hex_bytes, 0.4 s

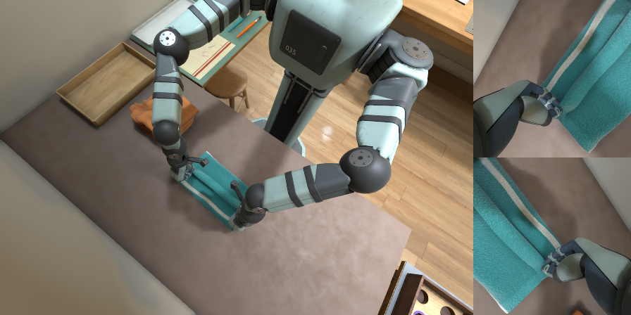R -111 798 262, 35 85 40, -50 53 -68, 1, tips 14 34 103, 17 48 105, 4 48 105, -11 42 102. L 73 798 114, 34 85 41, 59 -53 61, 1, tips 14 -35 102, 18 -50 105, 4 -48 104, -11 -45 103. Base. Camera 1616, 6 93 37, 100 -7 0

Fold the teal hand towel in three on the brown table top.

7F88557EF7DC7F9804FE38008008008008008008008008008008008007F97E980B82A7F57F7FFB800800800800800800800800800800800800800800800
